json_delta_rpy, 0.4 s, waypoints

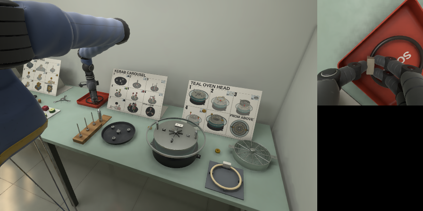R 767 191 38, 0 0 -100, 70 71 0, 10, tips 0 -16 176, 15 16 178, -15 16 178. Base. Camera -155 -699 725, 79 31 -53, 37 -93 0

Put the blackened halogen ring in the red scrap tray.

{"arm": {"position": {"x": -0.7, "y": -0.4, "z": 2.1}, "rotation": {"roll": 0.1, "pitch": 0.0, "yaw": 0.0}, "grip": 0.08, "thumb": {"thumb_x": 0.0, "thumb_y": -1.9, "thumb_z": 0.3}, "index": {"index_x": 0.0, "index_y": 1.6, "index_z": 0.1}, "middle": {"middle_x": 0.0, "middle_y": 1.8, "middle_z": 0.3}}}
